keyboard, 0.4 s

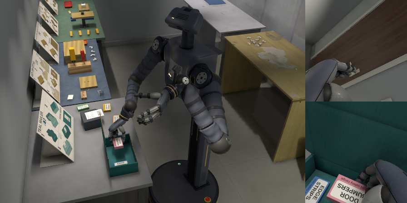R -212 1221 1287, 10 92 -39, -97 0 -25, 30, tips 15 16 124, 15 77 125, 6 45 63, -10 43 56, -22 41 51. L -61 711 949, -99 9 -13, -14 -22 97, 96, tips 15 12 123, 21 -106 124, 4 -106 125, -13 -107 122, -28 -104 102. Base. Camera 1327, 0 59 81, 100 1 0

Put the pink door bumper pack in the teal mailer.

R> d1 f18 s3 i1 x15
